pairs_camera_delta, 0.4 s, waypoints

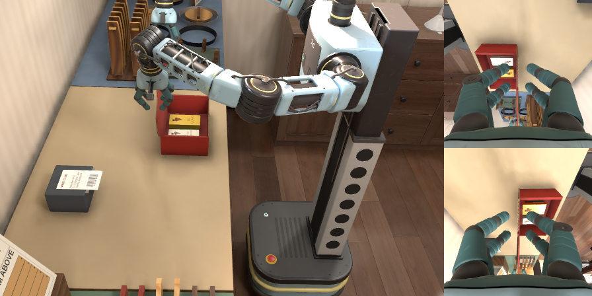R -197 -345 1491, -5 90 44, 100 4 4, 26, tips 19 -21 131, 19 21 131, -19 21 131, -19 -21 131. L -193 -134 1251, -6 55 83, -100 -2 -5, 26, tips 19 21 131, 19 -21 131, -19 -21 131, -19 21 131. Base. Camera 1803, 5 -75 -66

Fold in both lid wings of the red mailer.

R: position x=+0 y=+21 z=+11 grip=-14 thumb thumb_x=+0 thumb_y=+4 thumb_z=-1 index index_x=+0 index_y=-7 index_z=-2 middle middle_x=+0 middle_y=-7 middle_z=-2 ring ring_x=+0 ring_y=+6 ring_z=-2 | L: position x=-1 y=+13 z=+20 rotation rx=+0.0 ry=+0.6 rz=+0.5 grip=-13 thumb thumb_x=+0 thumb_y=-4 thumb_z=-1 index index_x=+0 index_y=+5 index_z=-2 middle middle_x=+0 middle_y=+5 middle_z=-1 ring ring_x=+0 ring_y=-6 ring_z=-2 | base forward=+0 left=+0 turn_left=+0.0
